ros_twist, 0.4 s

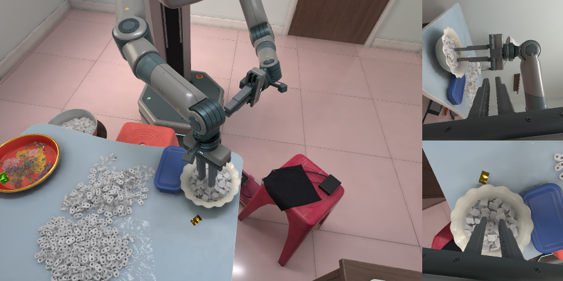R 827 -412 63, 11 -2 -99, -96 -26 -10, 27. L 716 -254 180, 26 -97 0, 0 0 100, 14. Camera 1125 -659 775, -46 39 -80, 59 80 5

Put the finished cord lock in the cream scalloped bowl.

right_twist: {linear: {x: -0.009, y: 0.002, z: 0.107}, angular: {x: 0.00, y: 0.00, z: 0.00}}
right_gripper: {position: 0.027}
left_twist: {linear: {x: 0.000, y: 0.000, z: 0.000}, angular: {x: 0.00, y: 0.00, z: 0.00}}
left_gripper: {position: 0.014}
